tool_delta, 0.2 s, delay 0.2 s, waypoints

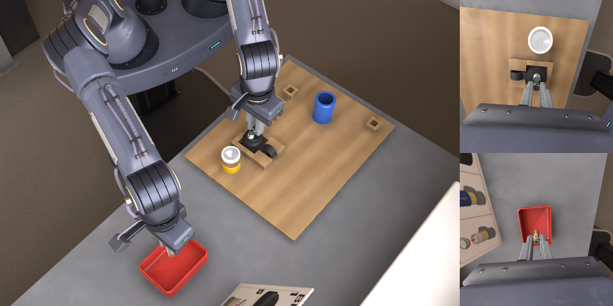R -136 979 421, 0 100 0, -75 0 66, 13. L 40 1018 726, 0 100 0, -75 0 66, 13. Base. Camera 1844, -2 84 54, 100 2 0

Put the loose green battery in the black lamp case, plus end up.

R501500500500500500496 L500500505500500499496 B500500500
